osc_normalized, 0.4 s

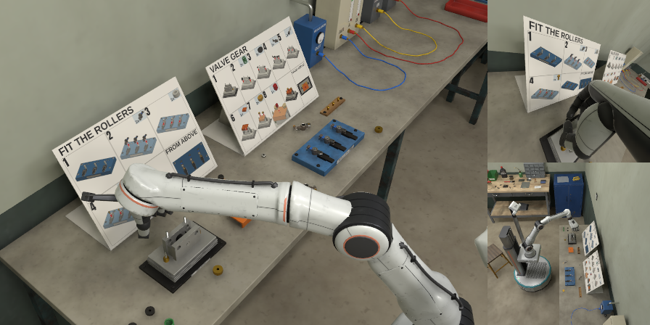R 703 282 135, 8 7 -99, 65 -76 0, 0, tips 24 51 154, 26 80 157, 9 63 95, -14 59 85, -31 57 77. Base. Camera -52 740 1099, 51 -54 -67, -72 -69 0

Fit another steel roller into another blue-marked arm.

[-0.084, -0.563, 0.169, -0.006, -0.003, -0.129, 1.00, 0.005, 0.014, -0.001, 0.007, -0.012, -0.001, 0.000, 0.006, -0.025, 0.005, 0.007, -0.026, -0.005, 0.008, -0.018, 0.000, 0.000, 0.000]
